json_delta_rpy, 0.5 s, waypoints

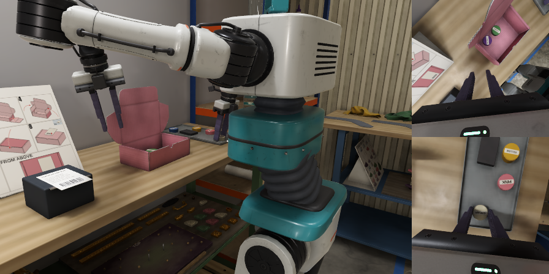R 439 -328 21, 20 0 -98, 0 -100 0, 44. L 465 209 162, 2 -24 -97, -60 -78 18, 34. Base. Camera -267 742 361, 57 -78 -26, -80 -59 1

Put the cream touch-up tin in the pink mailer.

{"right": {"position": {"x": 0.2, "y": 6.4, "z": 55.1}, "rotation": {"roll": 0.0, "pitch": -0.1, "yaw": -0.5}, "grip": 0.30}, "left": {"position": {"x": -0.3, "y": -0.3, "z": 0.0}}}
